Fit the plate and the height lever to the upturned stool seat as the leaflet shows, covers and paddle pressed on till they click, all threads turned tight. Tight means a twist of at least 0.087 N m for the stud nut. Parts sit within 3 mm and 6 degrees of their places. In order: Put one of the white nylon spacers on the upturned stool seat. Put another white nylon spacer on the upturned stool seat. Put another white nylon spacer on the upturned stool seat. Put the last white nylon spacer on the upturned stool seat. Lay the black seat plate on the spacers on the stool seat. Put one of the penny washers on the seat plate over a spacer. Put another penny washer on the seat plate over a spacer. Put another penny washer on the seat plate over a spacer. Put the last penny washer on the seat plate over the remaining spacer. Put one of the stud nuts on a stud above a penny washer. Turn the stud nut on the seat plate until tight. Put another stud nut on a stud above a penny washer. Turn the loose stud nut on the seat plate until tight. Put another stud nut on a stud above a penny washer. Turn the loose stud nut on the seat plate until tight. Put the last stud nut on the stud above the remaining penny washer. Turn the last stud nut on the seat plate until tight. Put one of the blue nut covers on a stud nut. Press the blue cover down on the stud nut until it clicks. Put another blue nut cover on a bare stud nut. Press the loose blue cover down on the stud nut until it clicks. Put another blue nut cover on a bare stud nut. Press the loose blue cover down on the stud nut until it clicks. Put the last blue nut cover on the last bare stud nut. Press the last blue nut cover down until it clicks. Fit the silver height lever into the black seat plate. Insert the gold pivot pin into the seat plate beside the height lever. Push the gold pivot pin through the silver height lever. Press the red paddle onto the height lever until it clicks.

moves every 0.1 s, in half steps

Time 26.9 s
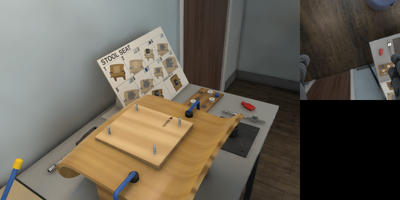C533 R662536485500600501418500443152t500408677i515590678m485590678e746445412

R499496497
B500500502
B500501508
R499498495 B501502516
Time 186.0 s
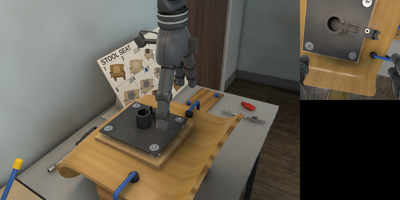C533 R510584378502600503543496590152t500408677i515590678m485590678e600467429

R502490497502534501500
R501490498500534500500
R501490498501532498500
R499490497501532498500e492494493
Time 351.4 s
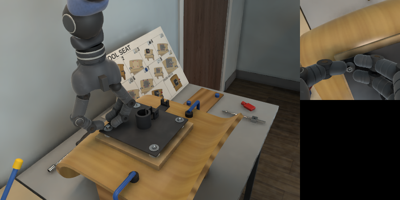C533 R467599377501600500578499563011t500483659i515516660m485516660e560454402

R500496493499396502500
R502496492497398501500
R502496492498398499500
R502496492500398500500
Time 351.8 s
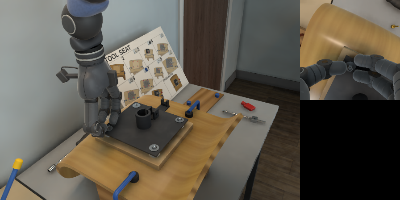C533 R467599375500600500521500598011t500483659i515516660m485516660e559448393

R501496494499422502500e489482464
R502496497499462502500
hold
R503496499500500500500
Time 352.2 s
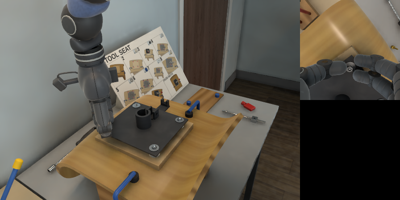C533 R466599375500600500476500597011t500483659i515516660m485516660e558445388

hold
Rt500505500i500495500m500495500
hold
Rt500505500i500495500m500495500
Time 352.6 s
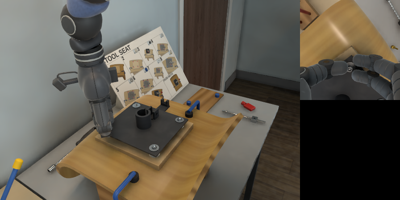C533 R466599375500600500476500597004t500486659i515513660m485513660e558445388

Rt500504500i500495500m500495500
Rt500499499i500495500m500499499
R503498499t500500499i500500499m500498499
Rt500503497i500500498m500496497
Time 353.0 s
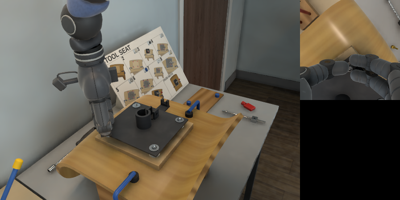C533 R466599375500600500476500597001t500487659i515508660m485512661e558445388

Rt500505497i500499498m500495497
R503496499500514500500e497524533
R502496501500540500500t500506497e503556583
R502498504500568500500i500499500m500494497e505570595
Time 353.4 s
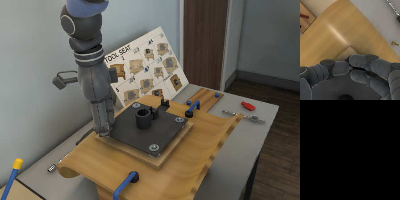C533 R466599375500600500490500599000t500487658i515508658m485512661e559450396

R503498506502588501500i500499500m500493497
R504498505502600501500
R506498506502604501500
R507498504500604500500
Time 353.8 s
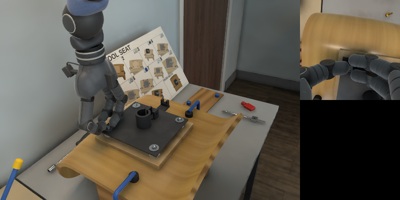C533 R467599376500600500556500583000t500487659i515507658m485512661e561459408

R509498505501602498500
R510498503501600498500
R509498501503600499500
R509498501502598501500
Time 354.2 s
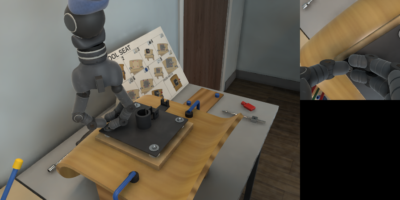C533 R468599377501600500598500522000t500487659i515507658m485512661e562466415

R510498499502598501500
R510498499500598500500
R510498499500598500500
R509498496500592500500e495524516
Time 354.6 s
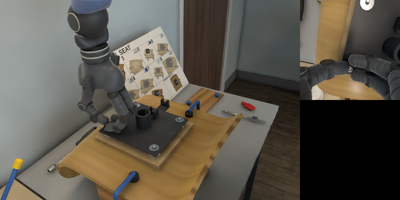C533 R469599377500600499587500451000t500487659i515507658m485512661e563473421

R507498495501586498500e493510505
R507498495501586498500e493514508
R506498494502590501500
R506498494502594501500
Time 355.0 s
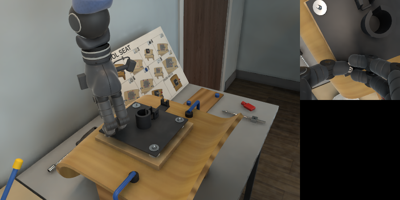C533 R470599376500600500538500408000t500487659i515507658m485512661e563476423

R504498493500594500500
R502498492500594500500
R502498492500594500500
R501498494500594500500
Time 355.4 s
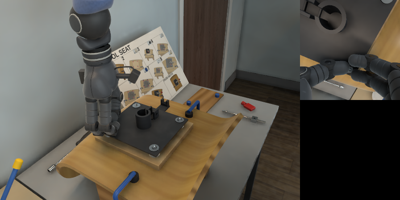C533 R470599375500600500478500402000t500488659i515507658m485513661e562481427

R500498493500596500500
R499498495502596501500t500504498m500492495
R499498495502594501500
R496498495500596500500
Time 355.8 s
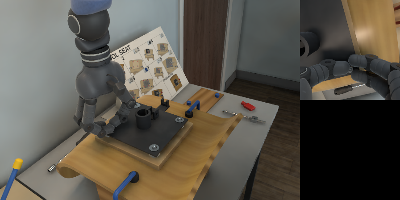C533 R469599373499600500415499448000t500488659i515507658m485513661e560486429

R495498497500598500500
R497498498500600500500
R496498500500598500500
R497498501500582500500
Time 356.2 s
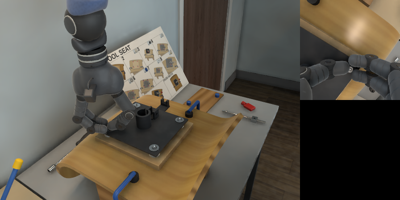C533 R468599373500600500400500509000t500488659i515507658m485513661e558489430

R500498500502546501500
R501498498502514501500
hold
hold
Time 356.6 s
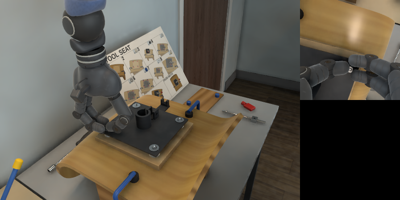C533 R468599373500600501408500538000t500488659i515507658m485512661e558490430

R503498499500494500500t500503499m500495498e502498501
R503498499500484500500t500501500m500499500e503488495
R505498499500466500500t500499500i500501500m500501500
R505496499500446500500t500497500i500503500m500503500
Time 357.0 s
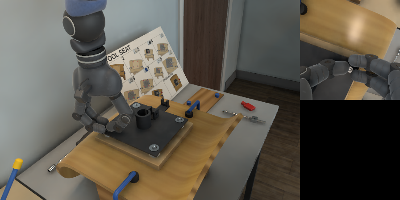C533 R468600373500600501403500526000t500487659i515507658m485512661e558487428

R507496500498426499500t500496500i500505500m500505500
R510496499498410499500t500496500i500507501m500504500
R510496499497402501500m500502499
R509496501499402502500i500504501m500500499
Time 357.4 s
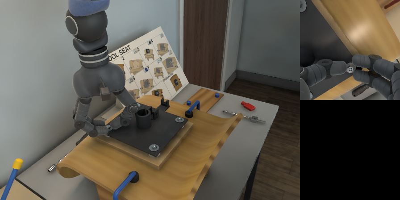C533 R469600373500600500404500473009t500483659i515512658m485517661e560484428

R506496501500402500500i500502501e504478489
R507496504500402500500i500502501
R505496503500402500500
R506496506500402500500
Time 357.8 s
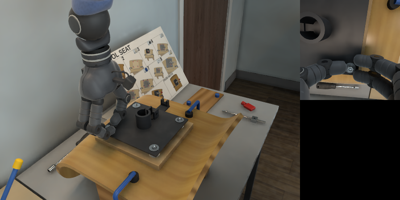C533 R470599374500600500455500411011t500482659i515516660m485516660e562479425

R504496505500402500500
R504498505500402500500
R502498504498402499500e499474481
R500496504498402499500
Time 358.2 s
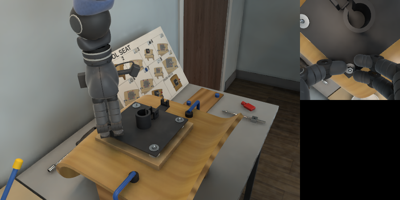C533 R470600376500600500526499403011t500482659i515516660m485516660e563474422

R498494503500402500500
R498496503499402502500
R498498503499402502500
R499498502500402500500
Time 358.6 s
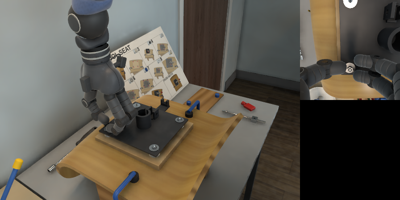C533 R469600377500600500584499446011t500482659i515516660m485516660e563467417

R497496501500402500500
R497496498500402500500
R497496498499402502500
R497496498497400501500e489472466
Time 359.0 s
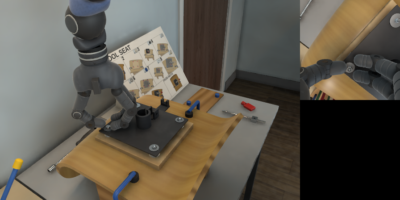C533 R468600377501600500599499516011t500482659i515516660m485516660e561461410

R496496495498398499500
R497496494500398500500
R499496495499398502500
R500496496499398502500
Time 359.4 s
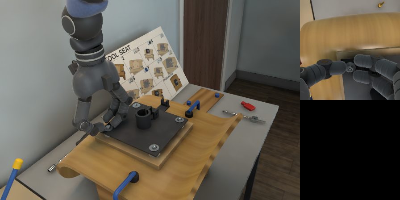C533 R467600376501600500560499580011t500482659i515516660m485516660e559454401

R501496494499398502500
R502496492498398499500
R503496490498400499500
R503498495500432500500
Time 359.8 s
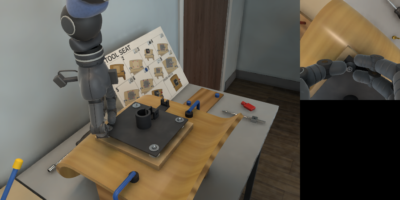C533 R466600375501600500488500599011t500482659i515516660m485516660e558448392

R502496497499472502500
hold
hold
Rt500503499i500498500m500498500
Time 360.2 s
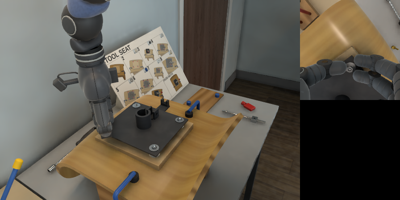C533 R466599375500600500476500597011t500482659i515516660m485516660e558447391

Rt500506499i500496500m500495500
Ri500495500
Rt500504500i500495500m500495500
Rt500498500i500495500m500498500
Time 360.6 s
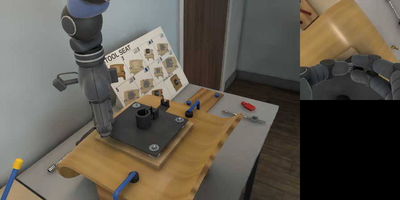C533 R466599374500600500476500597002t500487659i515511660m485513661e558447391

Rt500498500i500495500m500500499
R503498499t500501499i500500499m500498499
Rt500504498i500500499m500497498
R503496499500502500500t500506497i500499498m500495498
R503496499500522500500e495526532
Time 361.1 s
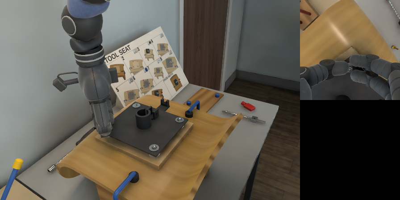C533 R466600374500600500477500597001t500487658i515508659m485512660e558447391

R503496502502548501500
R503498506502574501500t500505497i500499500m500494497
R503498506501594498500
R504498505500602500500
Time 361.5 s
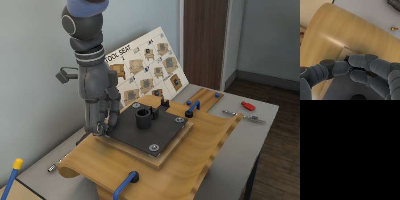C533 R466599375500600500527500596000t500487659i515507658m485512661e559453400

R506498506502602501500
R508498507502602501500
R509498505500602500500
R508498502500600500500e498532531
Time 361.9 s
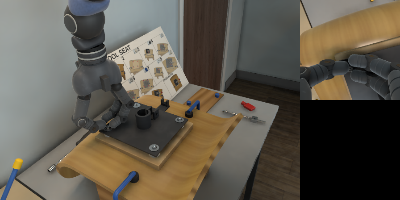C533 R467599377500600500586500551000t500487659i515507658m485512660e561460409

R508498502501600498500e498530527
R509498501503598499500
R510498499502598501500
R510498499500598500500
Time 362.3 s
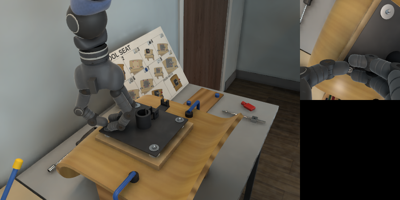C533 R468599377500600500598500479000t500487659i515507658m485512661e562466415

R509498496500598500500
R509498496501598498500
R507498495501598498500
R506498494502596501500
